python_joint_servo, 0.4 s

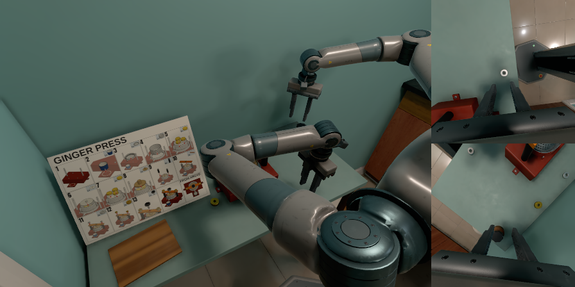R joints 97 49 -104 104 -87 80 -60, 602 -293 159, 0 1 -100, 92 40 0, 50. L joints 72 2 -93 121 -108 97 19, 350 -91 71, 0 1 -100, -99 16 0, 39. Torso joints 870. Base. Camera 52 491 841, 62 -39 -68, -56 -83 -4
right.servo_j([1.696, 0.854, -1.809, 1.807, -1.521, 1.405, -1.040])
right.gripper.move(0.050)
left.servo_j([1.249, 0.031, -1.625, 2.106, -1.884, 1.688, 0.338])
left.gripper.move(0.039)
torso.move(0.870)
base.move(0.000, 0.000, 0.000)

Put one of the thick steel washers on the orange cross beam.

right.servo_j([1.673, 0.859, -1.818, 1.802, -1.549, 1.386, -1.072])
left.servo_j([1.201, -0.036, -1.674, 2.039, -1.948, 1.662, 0.348])
